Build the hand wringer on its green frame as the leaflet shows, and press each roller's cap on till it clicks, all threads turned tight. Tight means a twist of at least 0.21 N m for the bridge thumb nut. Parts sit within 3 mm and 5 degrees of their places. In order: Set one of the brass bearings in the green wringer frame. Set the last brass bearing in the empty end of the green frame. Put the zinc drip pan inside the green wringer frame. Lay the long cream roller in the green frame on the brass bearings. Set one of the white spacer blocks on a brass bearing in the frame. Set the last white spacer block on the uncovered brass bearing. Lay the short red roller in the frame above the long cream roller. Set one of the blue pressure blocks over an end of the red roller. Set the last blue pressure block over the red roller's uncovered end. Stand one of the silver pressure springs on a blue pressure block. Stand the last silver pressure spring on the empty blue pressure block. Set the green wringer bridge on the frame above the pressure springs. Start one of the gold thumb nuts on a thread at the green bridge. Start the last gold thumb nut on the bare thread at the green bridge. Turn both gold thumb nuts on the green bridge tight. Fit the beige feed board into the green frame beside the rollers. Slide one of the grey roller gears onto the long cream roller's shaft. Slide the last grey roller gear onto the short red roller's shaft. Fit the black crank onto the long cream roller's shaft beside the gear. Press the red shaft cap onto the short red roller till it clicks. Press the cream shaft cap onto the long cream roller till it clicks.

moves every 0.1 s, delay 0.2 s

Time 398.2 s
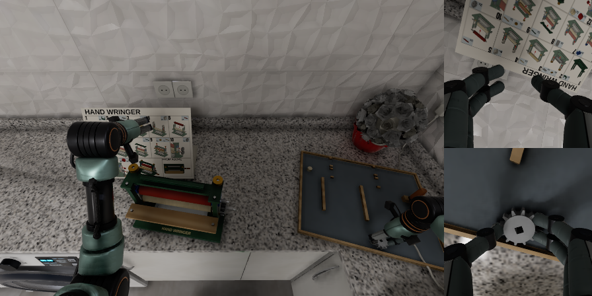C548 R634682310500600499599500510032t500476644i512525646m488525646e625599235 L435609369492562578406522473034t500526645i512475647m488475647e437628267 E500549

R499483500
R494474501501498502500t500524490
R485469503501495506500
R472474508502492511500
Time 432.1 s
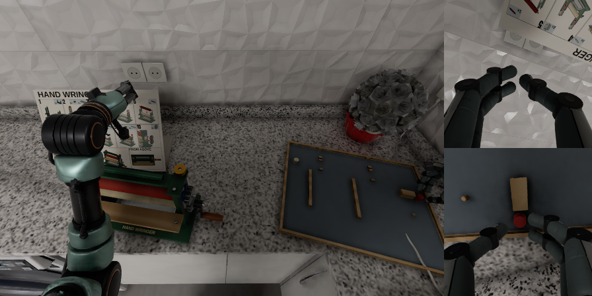C548 R668654337500600500530500596025t500478646i512520646m488521647e621591273 L434578374493527596405528485003t500510645i512490647m488490647e433626270 E500549

hold
hold
hold
hold
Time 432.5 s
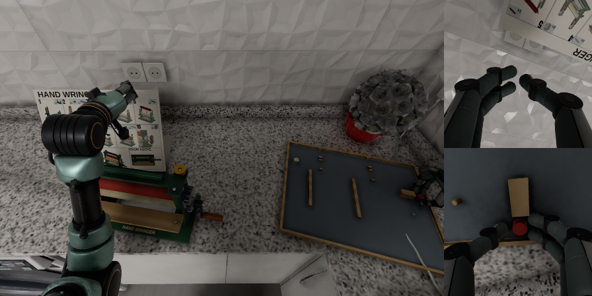C548 R668657337500600500530500596025t500478646i512520646m488521647e620591274 L434578374493527596405528485003t500510645i512490647m488490647e433626270 E500549

R500498498
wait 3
Rt500505500i500495500m500495500
hold
Rt500505500m500495500
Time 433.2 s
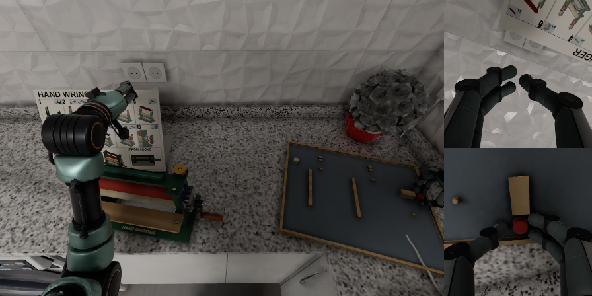C548 R668657337500600500530500596025t500478646i512520646m488521647e621591274 L434578374493527596405528485003t500510645i512490647m488490647e433626270 E500549

Rt500505500i500495500m500495500
Rt500505500i500495500m500495500
Rt500505500i500495500m500495500
Rt500500499i500500499m500494500
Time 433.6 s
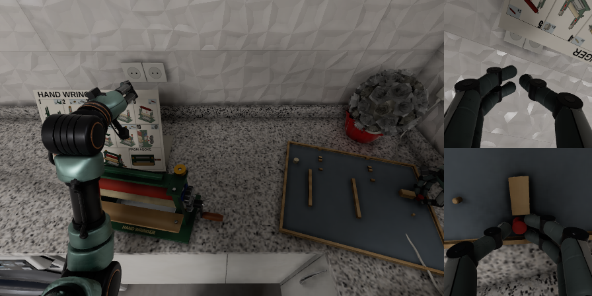C548 R668657337500600500530500596012t500485646i512515647m488514647e621591274 L434578374493527596405528485003t500510645i512490647m488490647e433626270 E500549

Rt500505498i500496499m500496499
Rt500515493i500488495m500489495
Rt500521490i500485494m500487493
R499494499t500519491
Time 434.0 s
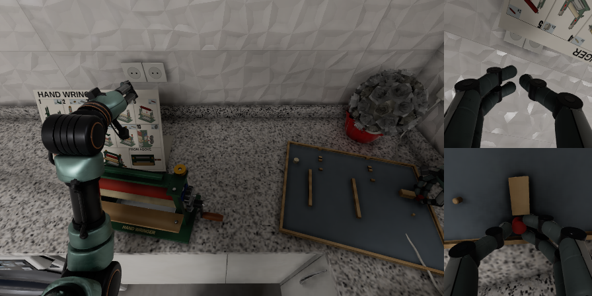C548 R668656337500600500530500596010t500485646i512514647m488511647e621591274 L434578374493527596405528485003t500510645i512490647m488490647e433626270 E500549

R498485499i500485494m500487494
R494476502501499500500
R486472506502498502500
R473476514504497505500
